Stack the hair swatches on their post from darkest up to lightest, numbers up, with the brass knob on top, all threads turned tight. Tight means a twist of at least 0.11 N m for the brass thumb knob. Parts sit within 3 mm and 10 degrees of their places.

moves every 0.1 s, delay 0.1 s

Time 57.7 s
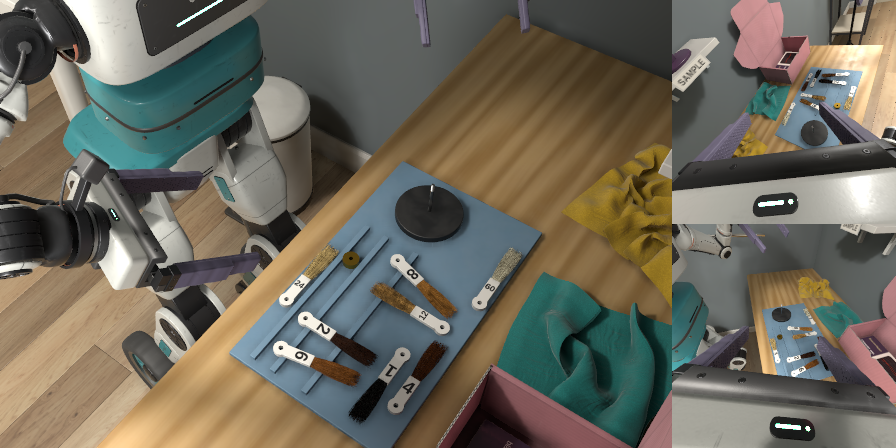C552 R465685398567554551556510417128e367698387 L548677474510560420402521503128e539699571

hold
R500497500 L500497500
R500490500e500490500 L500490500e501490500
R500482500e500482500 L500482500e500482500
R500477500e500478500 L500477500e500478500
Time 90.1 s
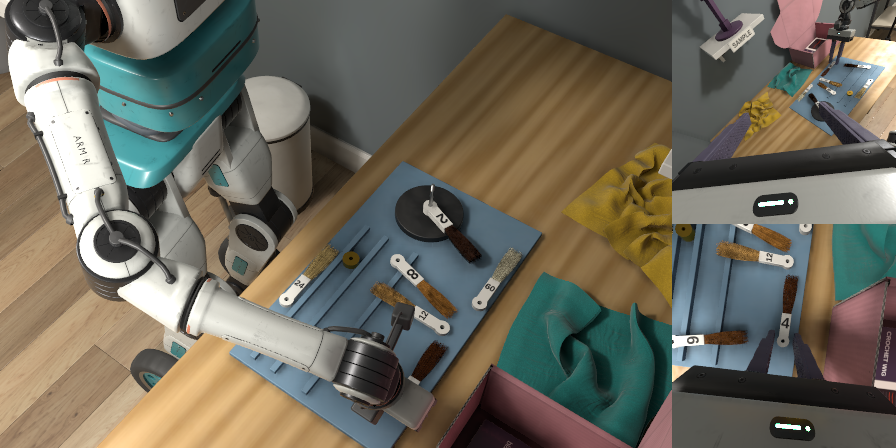C552 R520757372521593529581500442034e438676378 L552666509532560426405521476128e516687600

hold
R499500500500500500466
hold
hold
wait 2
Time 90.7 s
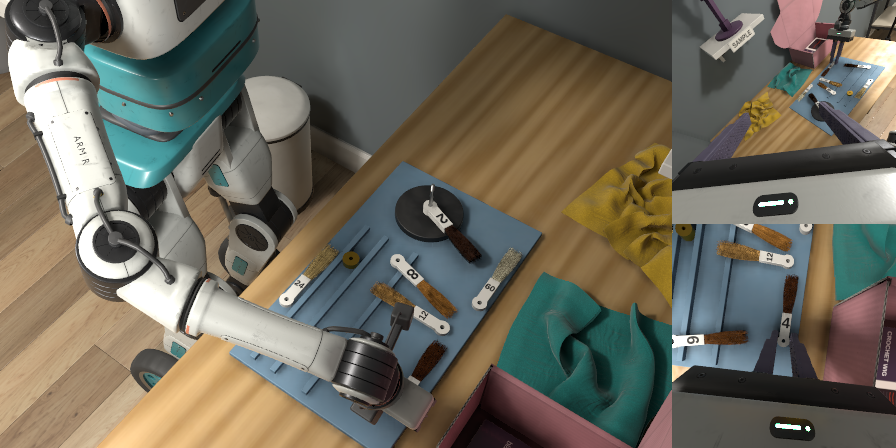C552 R520757372521593529581500442022e438676378 L552666509532560426405521476128e516687600

hold
R501494503
R502483509500501500500
R505476521500509500500
R510475537500521500500e482484489
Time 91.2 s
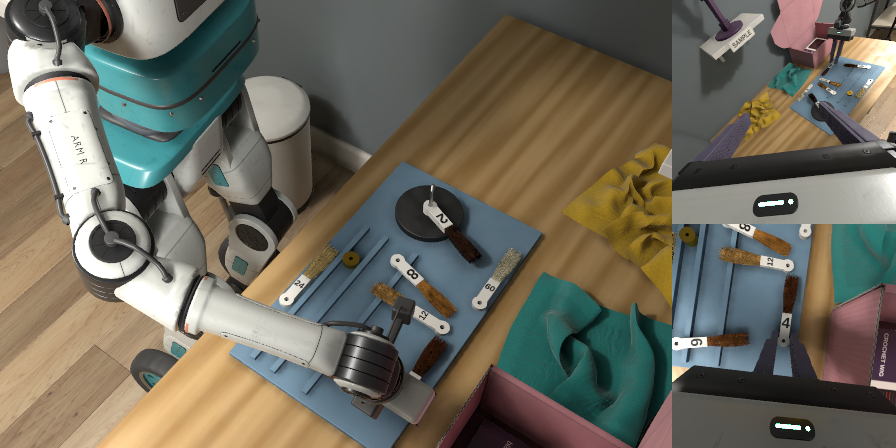C552 R521753375522593528580500440022e435673376 L552666509532560426405521476128e516687600

R511479546500529500500
R511483547501533500500
R511487546502534500500
R511488545501534500500
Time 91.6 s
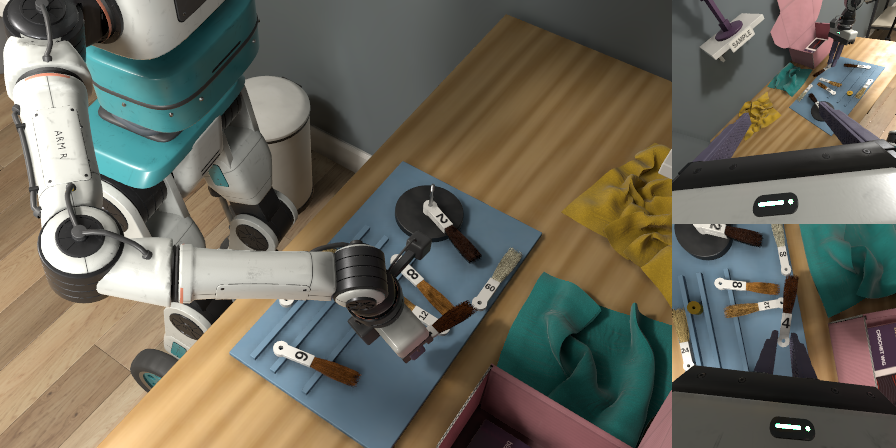C552 R526744396533593514541499409022e431668374 L552666509532560426405521476128e517687600

R511489545501534500500e520503508
R511488546501535500500
R510488547501537500500
R510487548500538500500
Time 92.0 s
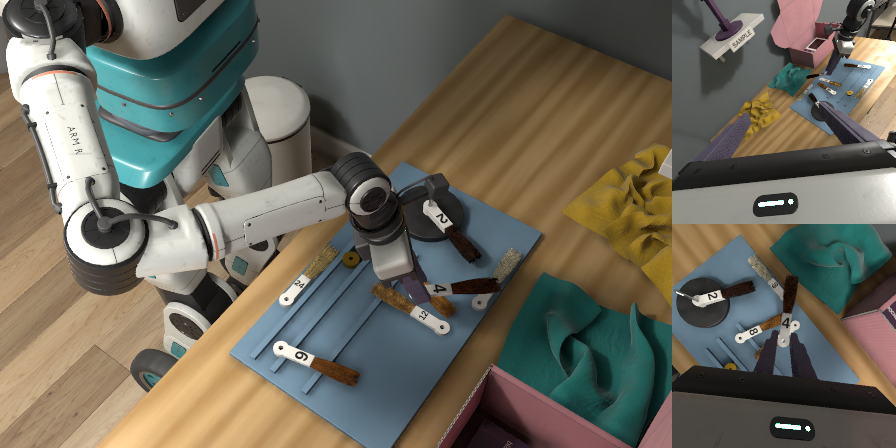C552 R531738416536593497490500400022e443669379 L552666509532560426405521476128e516687600

R510488549500539500500
R510490550500540500500
R509492551500539500500
R508494552500536500500
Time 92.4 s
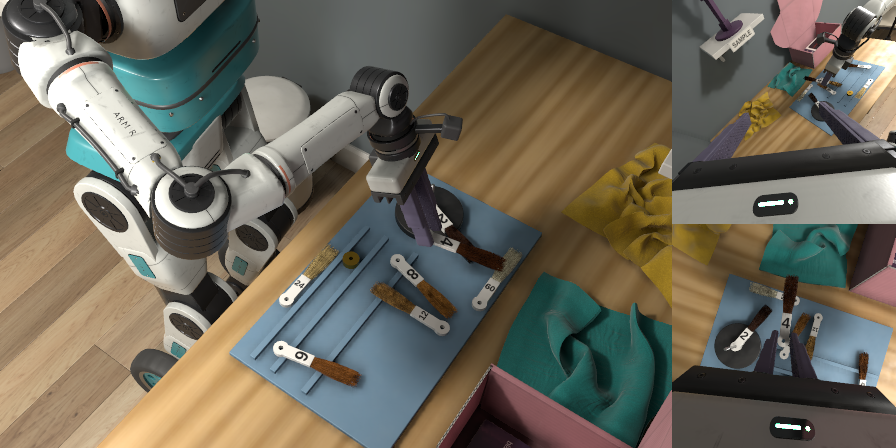C552 R535734435529593479443500418022e466671398 L552666509532560427405521476128e517687600

R508497551500532499500
R506497541500521499500
R504496528500509499500
R503500514
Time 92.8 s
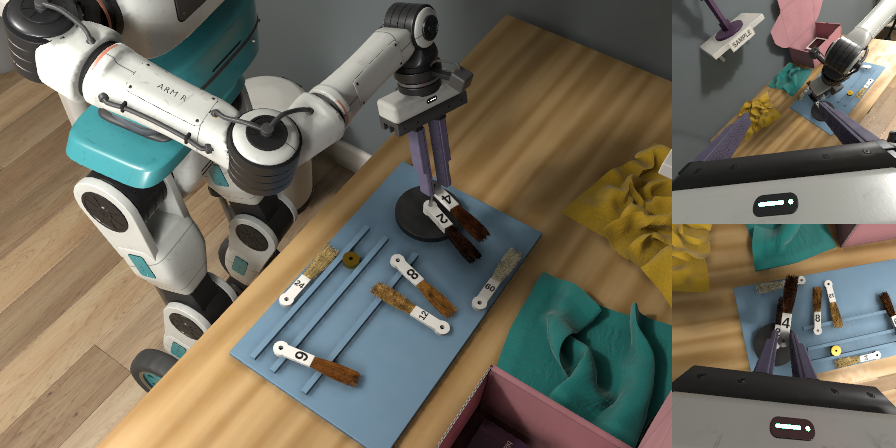C552 R538732455519593469416499446022e478672418 L552666510532560426405521476128e517687600

R502505504
R500507500501500500500
R500506500
R500505500
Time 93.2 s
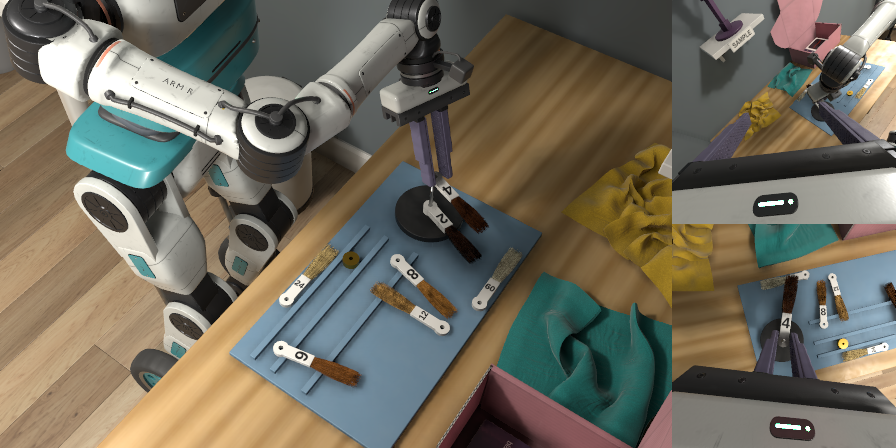C552 R539734457519593469415500447022e478673419 L552666509532560426405521476128e516687600

R500504500
hold
hold
hold
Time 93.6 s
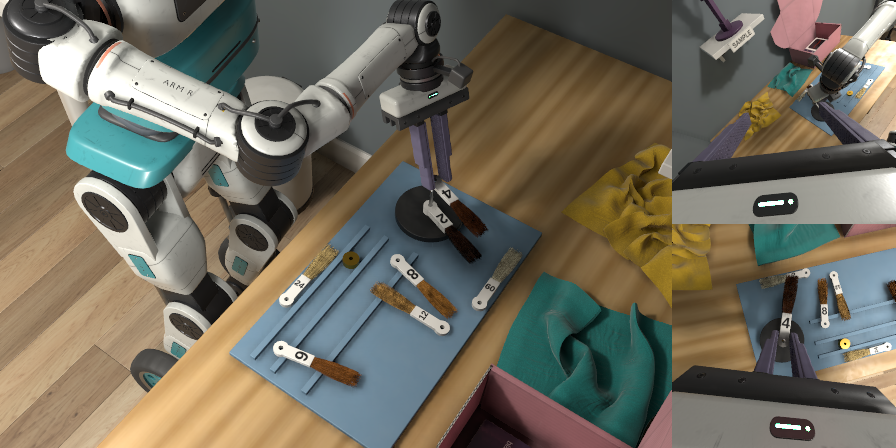C552 R539736457519593470415500447022e478673419 L552666509532560426405521476128e516687600

R500501501
R499503501
R499504501
R500503500
R500504500
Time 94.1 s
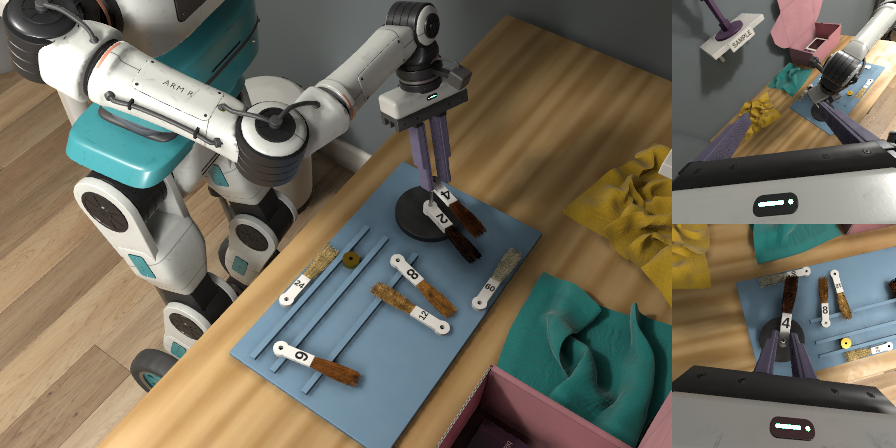C552 R538737457519593470415500447022e478674419 L552666509532560426405521476128e516687600

R500504500
R500503500
hold
hold
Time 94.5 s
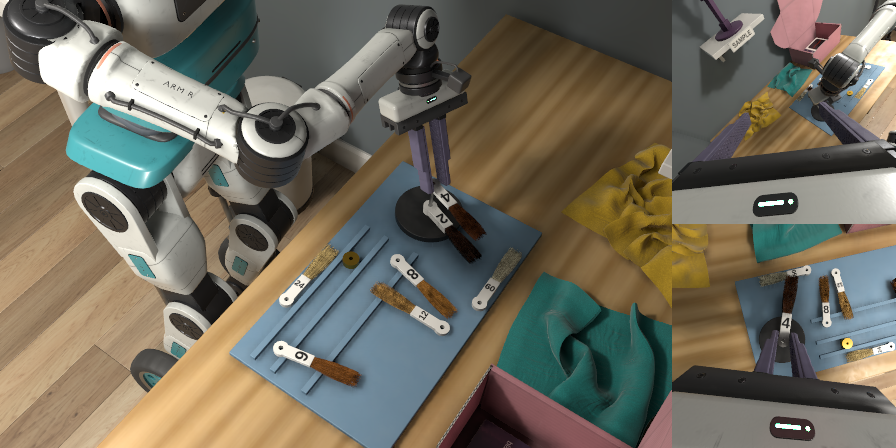C552 R538738457519593469415500447022e478674419 L552666509532560426405521476128e516687600

hold
R500503500
R501507500
R501509500
R500508500
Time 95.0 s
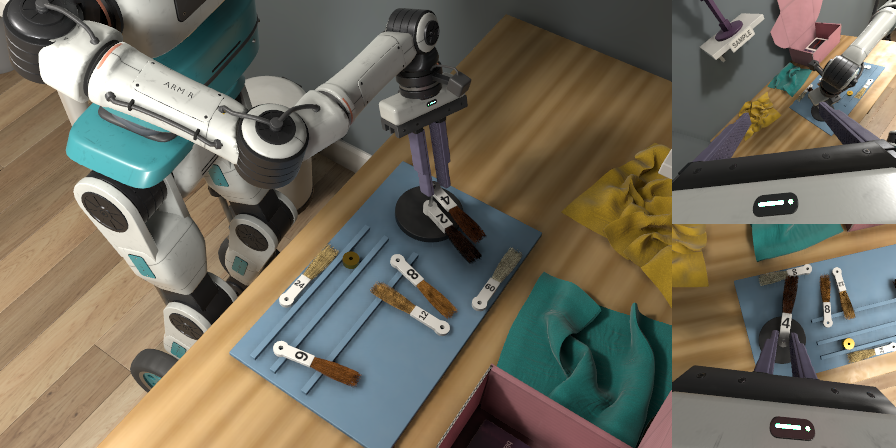C552 R539741457519593469415500447022e478676420 L552666509532560426405521476128e516687600

R500505500
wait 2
R500503500
R500501500
R499501501
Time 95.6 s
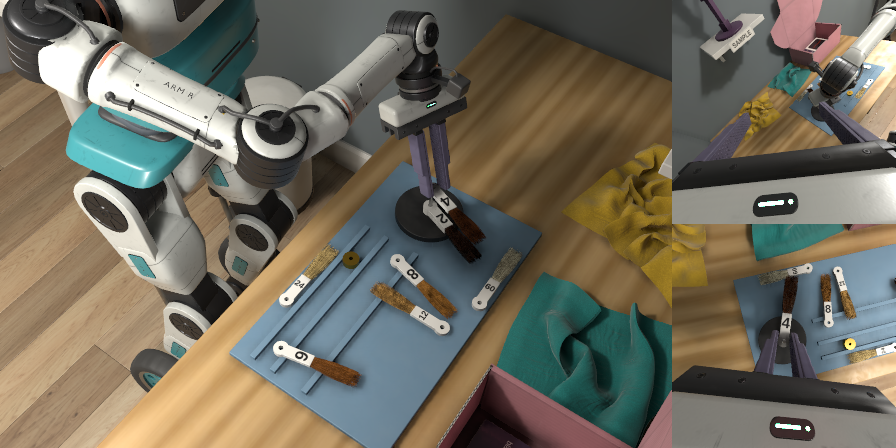C552 R539741457519593469415500447022e478676420 L552666509532560426405521476128e516687600

R499501502
R499501501
R500501500
R501501499
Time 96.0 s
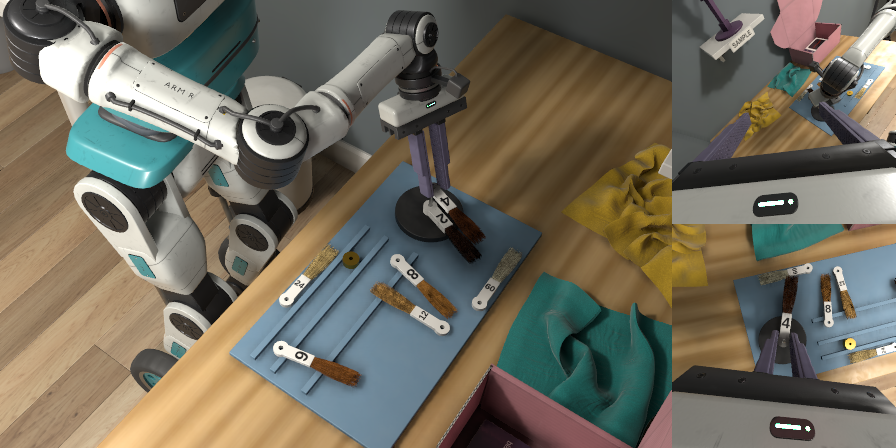C552 R538741457520593469415500447022e478676420 L552666509532560426405521476128e516687600

R501501498
R500501498
R498501499
R499501500
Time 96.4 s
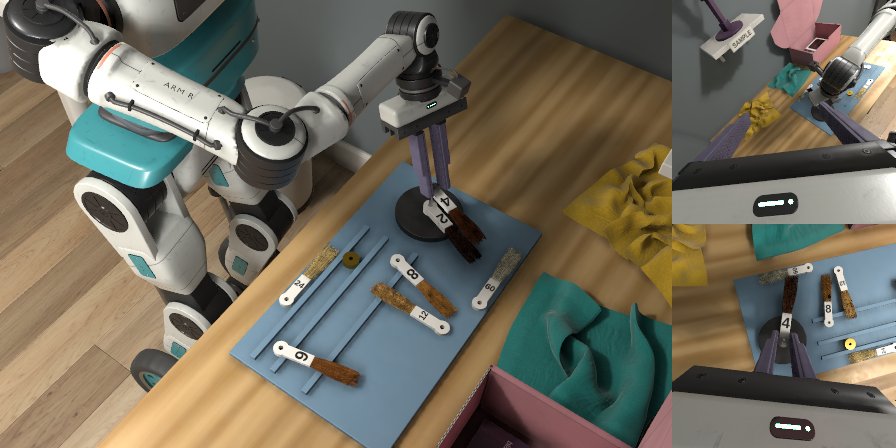C552 R538741457520593470415501447022e477676419 L552666509532560426405521476128e516687600

hold
R502499501
R502499501
hold
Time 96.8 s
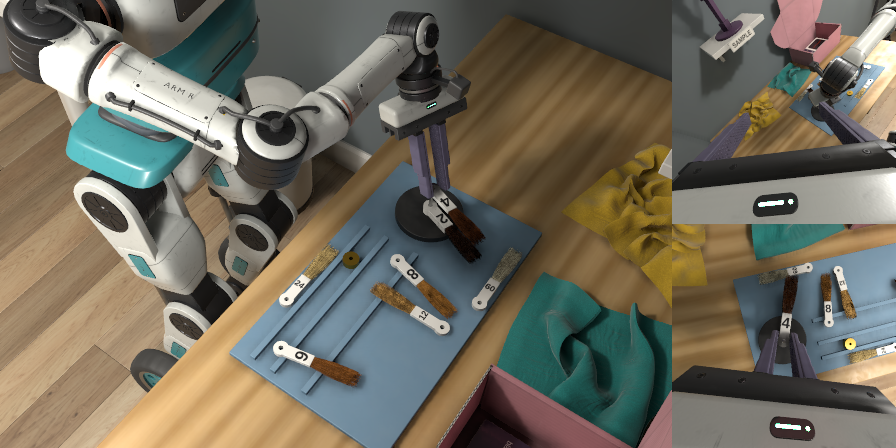C552 R538741457519593469415500447022e478676420 L552666509532560426405521476128e516687600

R500500500
R500502500
R500503500
R500503500
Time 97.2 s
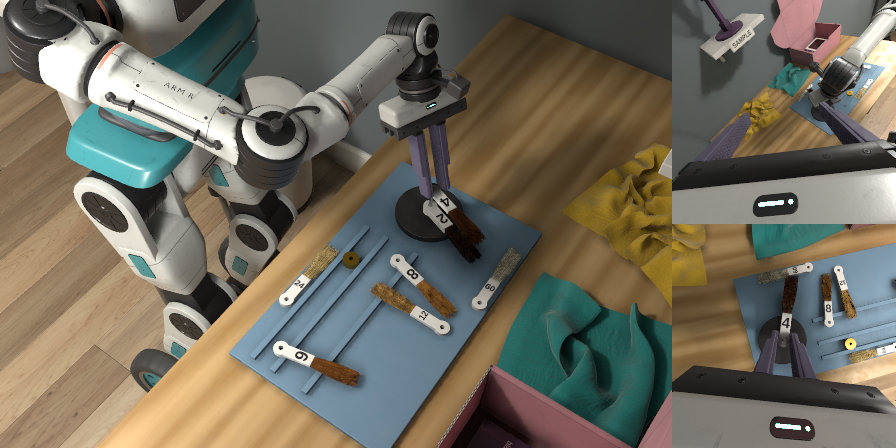C552 R538742457519593470415500447022e478676420 L552666509532560426405521476128e516687600

hold
hold
hold
R500507500
R500514500
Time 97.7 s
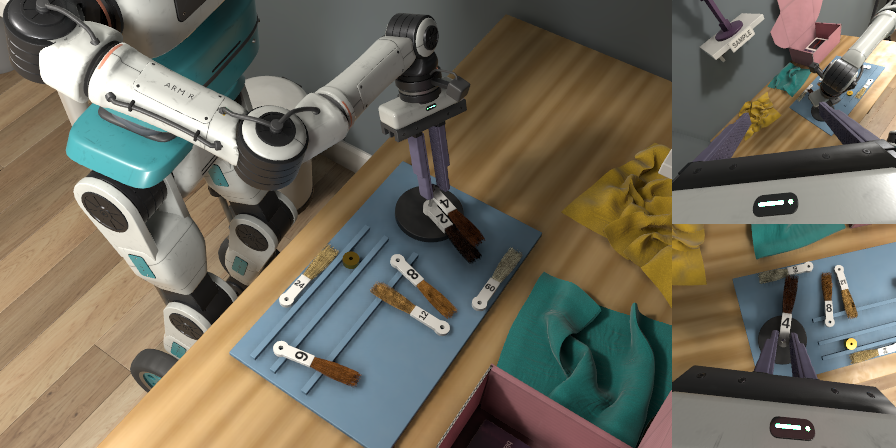C552 R538743457519593470415500447022e477677420 L552666509532560426405521476128e516687600

R500518500
R500518500
R500512500
R500506500
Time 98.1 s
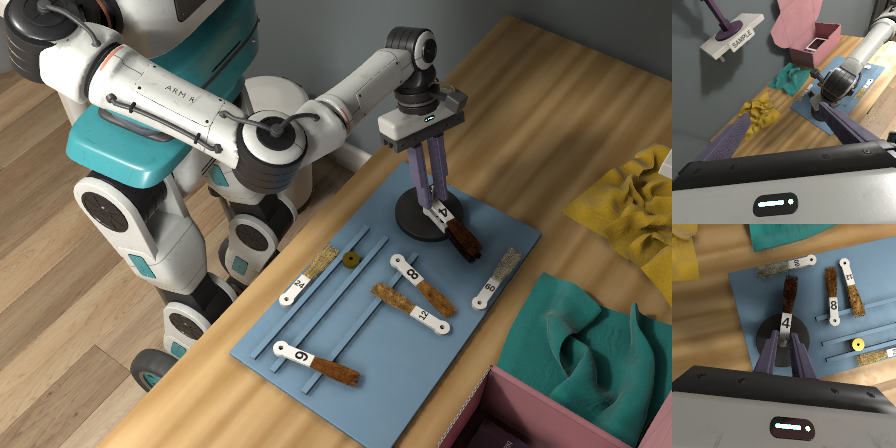C552 R538749457519593469415500447022e477680421 L552666509532560426405521476128e516687600

hold
hold
hold
R500500500500500500512
hold
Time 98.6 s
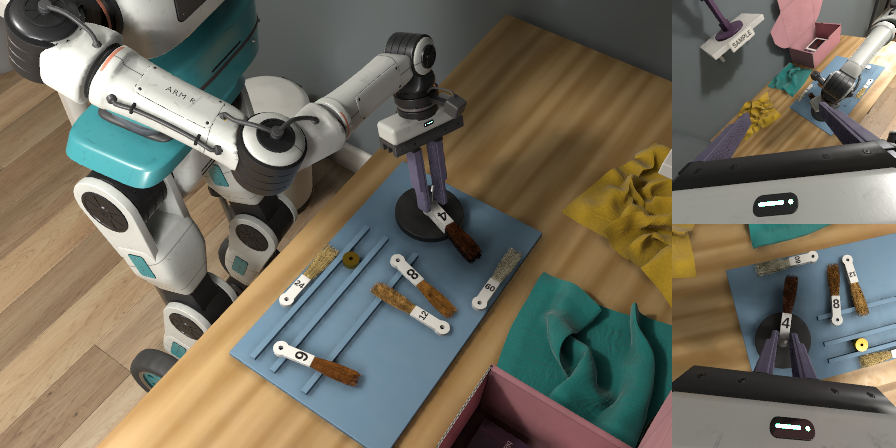C552 R538750457519593469415500447022e477680421 L552666509532560426405521476128e516687600

hold
hold
R500493500
R500481500
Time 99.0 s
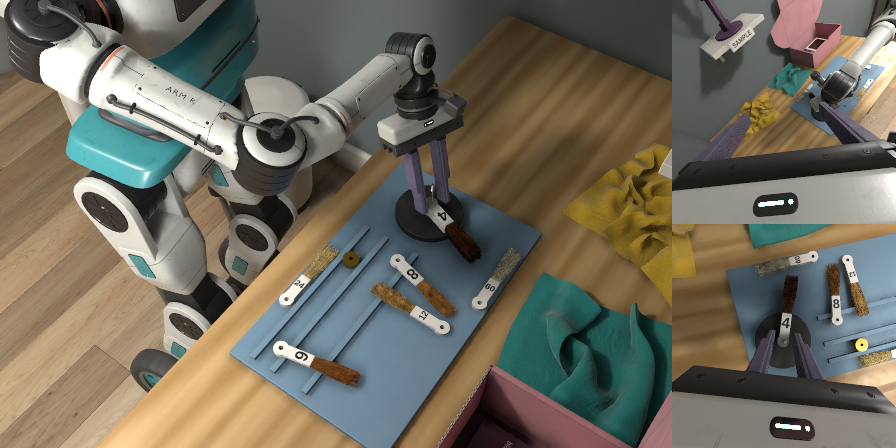C552 R538750457519593469415500447034e477680421 L552666509532560426405521476128e516687600

R499467498
R497455496500498501500
R488460486500495501500
R474480470501491501500
